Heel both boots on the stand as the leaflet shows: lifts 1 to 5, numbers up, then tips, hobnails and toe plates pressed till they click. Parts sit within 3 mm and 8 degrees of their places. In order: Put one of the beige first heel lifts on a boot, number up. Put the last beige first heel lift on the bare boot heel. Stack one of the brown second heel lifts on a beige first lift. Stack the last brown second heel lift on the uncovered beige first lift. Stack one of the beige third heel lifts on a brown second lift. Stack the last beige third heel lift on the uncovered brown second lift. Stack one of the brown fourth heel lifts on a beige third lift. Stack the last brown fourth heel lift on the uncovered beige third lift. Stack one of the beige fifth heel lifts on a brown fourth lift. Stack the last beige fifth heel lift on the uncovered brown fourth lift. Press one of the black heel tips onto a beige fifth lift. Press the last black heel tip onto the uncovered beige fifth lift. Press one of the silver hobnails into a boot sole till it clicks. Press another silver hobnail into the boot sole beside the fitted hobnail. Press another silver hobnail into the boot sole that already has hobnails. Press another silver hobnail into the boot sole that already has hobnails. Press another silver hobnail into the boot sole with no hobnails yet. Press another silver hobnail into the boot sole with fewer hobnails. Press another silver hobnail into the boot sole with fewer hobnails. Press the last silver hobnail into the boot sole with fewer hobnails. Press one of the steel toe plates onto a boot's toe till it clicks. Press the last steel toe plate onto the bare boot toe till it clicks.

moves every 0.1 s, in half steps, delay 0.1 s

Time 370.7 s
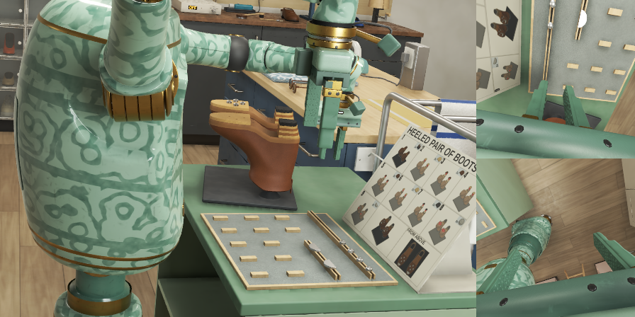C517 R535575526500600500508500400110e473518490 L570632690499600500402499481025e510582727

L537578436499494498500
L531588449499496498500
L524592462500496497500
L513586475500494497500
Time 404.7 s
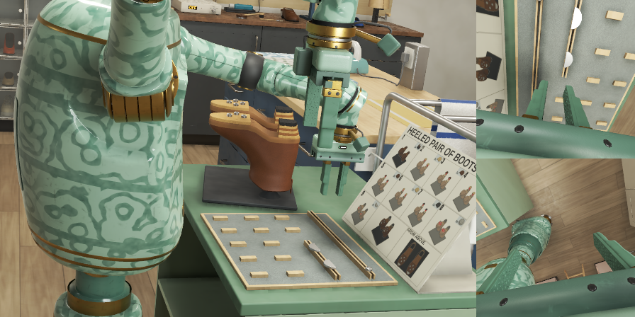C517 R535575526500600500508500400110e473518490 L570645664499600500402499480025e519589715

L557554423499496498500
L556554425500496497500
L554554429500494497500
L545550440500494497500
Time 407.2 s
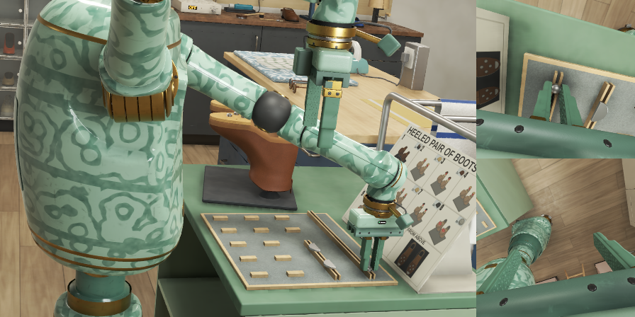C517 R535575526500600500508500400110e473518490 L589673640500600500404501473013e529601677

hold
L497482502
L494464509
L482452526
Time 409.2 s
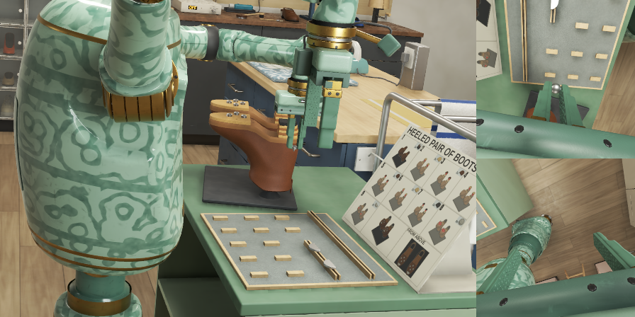C517 R535575526500600500508500400110e473518490 L543623703501600500401501488013e483574744

L444458581501504502500
L442460579500506500500
L440460583498506501500
L440466583500504503500
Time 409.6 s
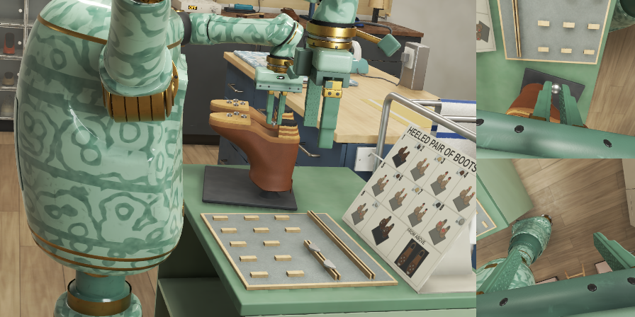C517 R535575526500600500508500400110e473518490 L530615720501600499400501491013e464568748

L440472586501504502500
L440482586500506500500
L440494583500506500500
L451514568500504500500
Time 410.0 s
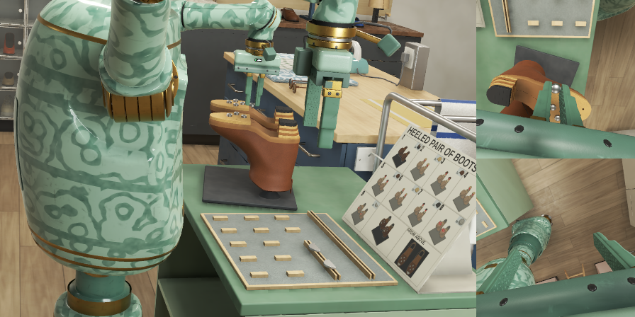C517 R535575526500600500508500400110e473518490 L517611739501600499400501496013e445564747

L465530550501504502500
L481534527503504500500
L493528510502504499500
L498514501
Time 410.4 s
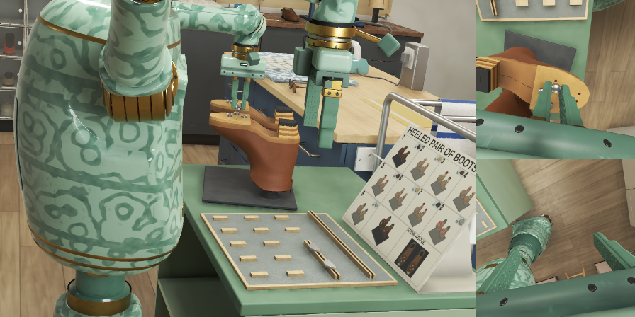C517 R535575527500600500508500400110e473518490 L512617746500600500400500499013e440563746

hold
hold
L500506500
L500512500e501512502
L500516500e506510501
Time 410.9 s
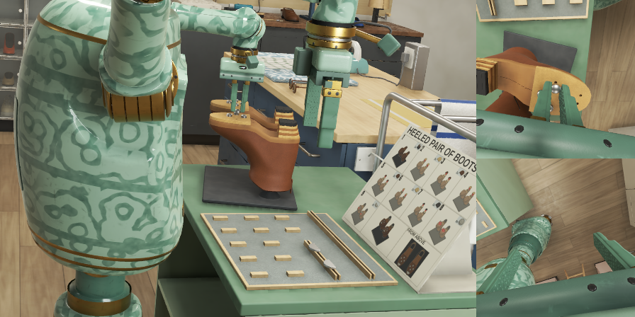C517 R535575526500600500508500400110e473517490 L512619746500600500400500499013e440564746

L500516500
L497514500
L497510500500502500510
L500506500498502501508
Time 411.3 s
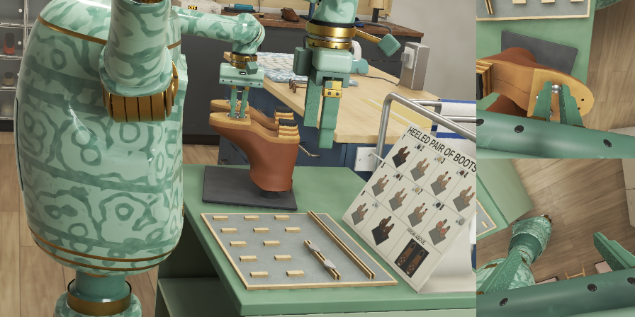C517 R535575526500600500508500400110e473518490 L512622746500600500400500499013e440564746

hold
L500500500
L499498498
L499488498
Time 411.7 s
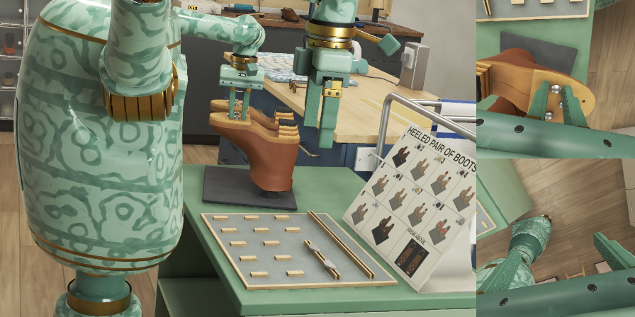C517 R535575526500600500508500400110e473518490 L512623746500600499400500500021e440564746

L500478497
L500484497
hold
hold
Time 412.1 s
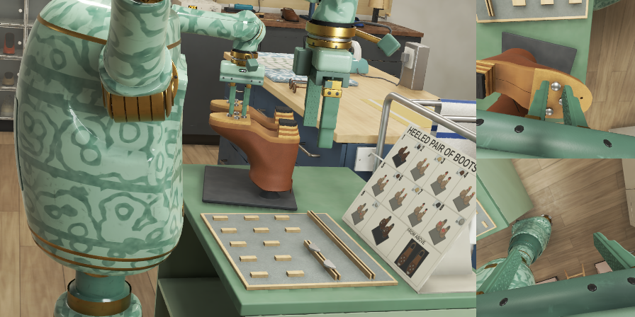C517 R535575526500600500508500400110e473518490 L512620745500600499400500500021e440564746

L500500500500500500479
hold
hold
hold
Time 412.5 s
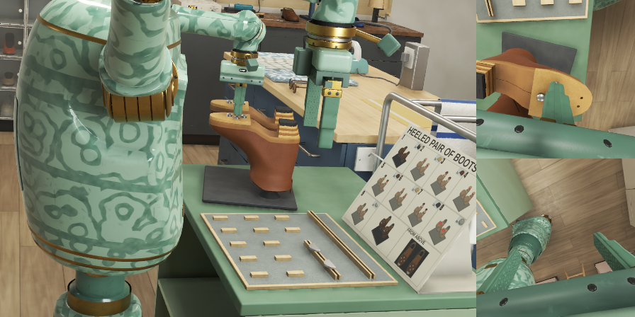C517 R535575526500600500508500400110e473518490 L512620745500600500400500500000e440564746

hold
L500508500
L500516500
L498518501
L498520501
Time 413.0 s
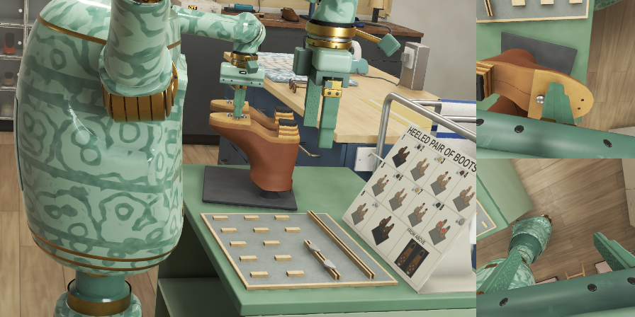C517 R535575526500600500508500400110e473518490 L512621745500600500400500500000e440564746

L498520501
hold
L498508501
L498496501
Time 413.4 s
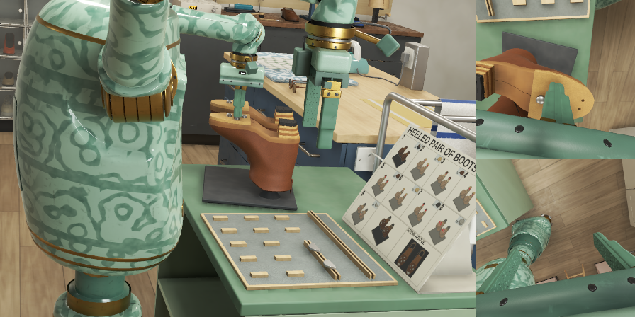C517 R535575526500600500508500400110e473518490 L513622745501600500400501500000e440564746

L498494501
hold
L499498498
hold
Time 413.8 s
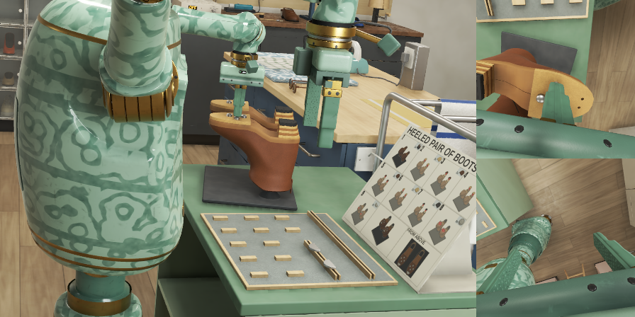C517 R535575526500600500508500400110e473518490 L512621745500600499400500500000e440564746

L500496500
L500480500
L502464493
L515454473500496500500
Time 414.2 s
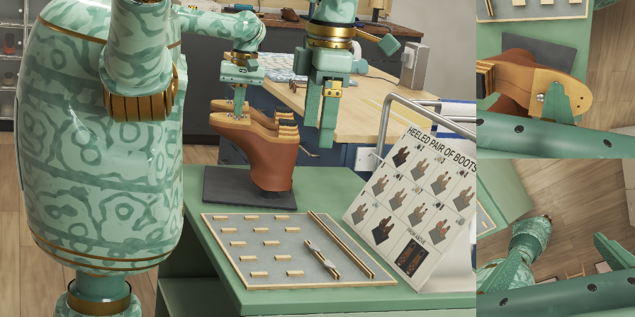C517 R535575527500600500508500400110e473518490 L512618745500600500400500500000e440563746

L528456454500496500530
L541480431500494500500
L550508414501494502500
L550528411501494502500
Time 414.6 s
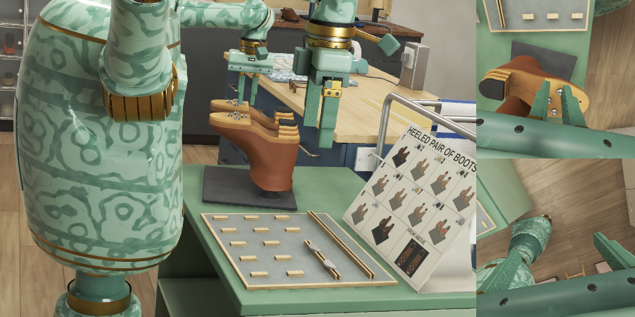C517 R535575526500600500508500400110e473518490 L519612733500600500400500496030e451565748

L549538412500494500500
L549546412499492498500
L548550415499492498500e584524491
L546554419500494500500
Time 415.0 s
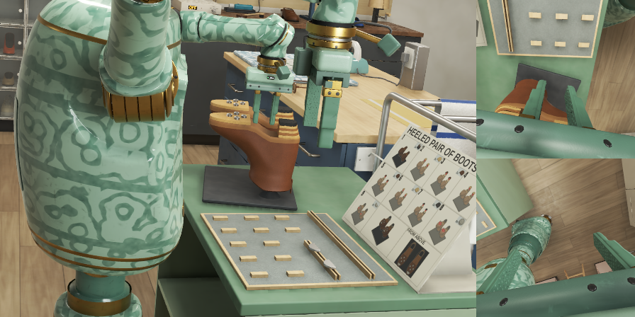C517 R535575527500600500508500400110e473518490 L531621714500600500400500490030e469571747

L546552422500494500500
L545558420499494498500
L545560420499494498500
L543562424500494497500
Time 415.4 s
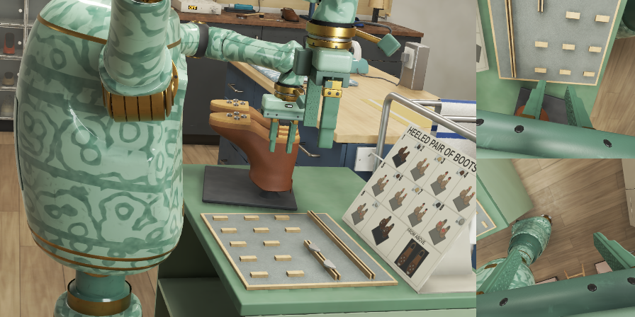C517 R535575526500600500508500400110e473518490 L541633696499600500401499486030e488578741

L543562424500492497500
L543564424500492500500
L544566426500494500500
L541570428500494497500
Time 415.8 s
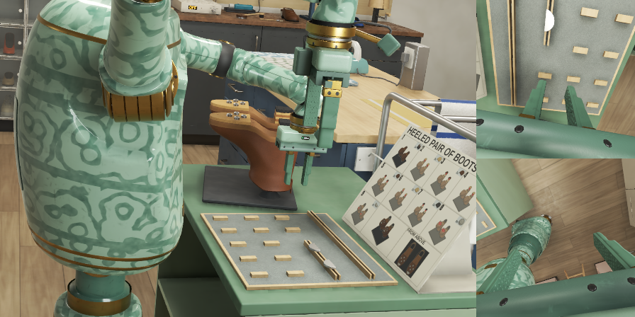C517 R535575526500600500508500400110e473518490 L551647680499600500402499480030e504588730

L539568432500494497500
L533562442500494497500
L526554455500494497500
L518538474499494498500
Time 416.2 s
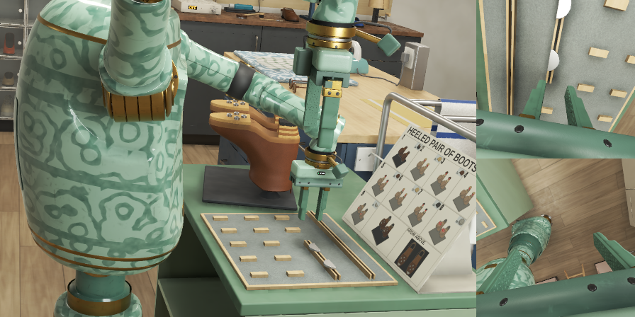C517 R535575526500600500508500400110e473518490 L559661665499600500403499475030e513597718

L510526487499496498500
L505514496
hold
hold
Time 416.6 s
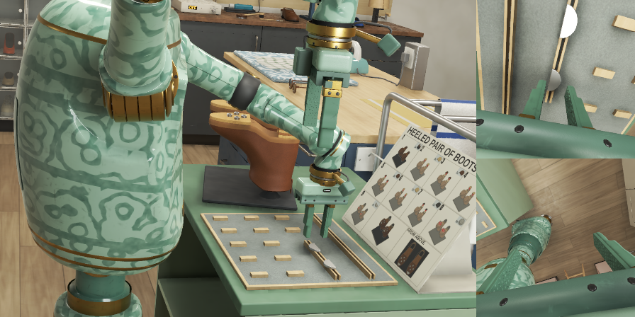C517 R535575526500600500508500400110e473518490 L561666662500600500404499473030e513599716

L500500500
L500502500
L498510501
L498520501502498499500
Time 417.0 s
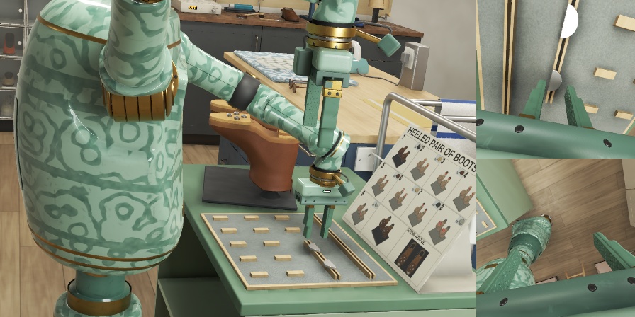C517 R535575526500600500508500400110e473518490 L561667662500600500404500473030e513600716

L498524501
L498524501
L499520498
L499512498
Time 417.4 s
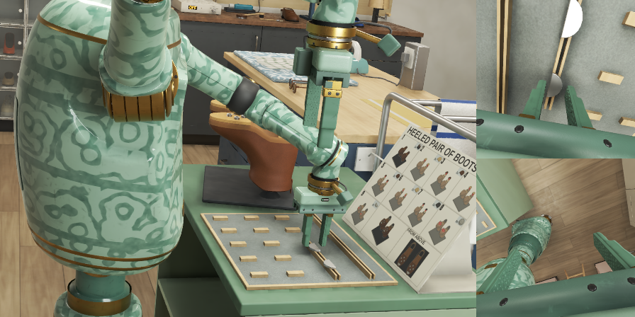C517 R535575526500600500508500400110e473518490 L561672662500600500404500472030e513602714

L500504500
hold
hold
L500500500500502500470
hold
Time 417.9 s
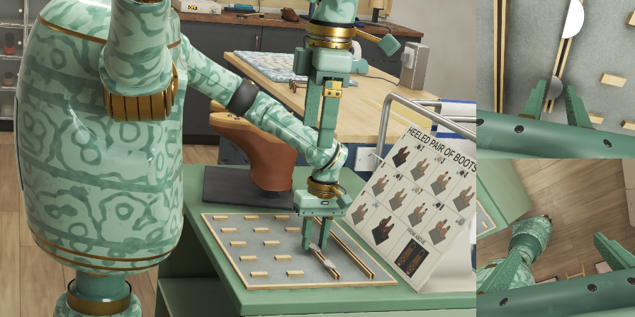C517 R535575526500600500508500400110e473518490 L561673662500600500404500472030e513603714

hold
hold
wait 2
L498480501
L498460501
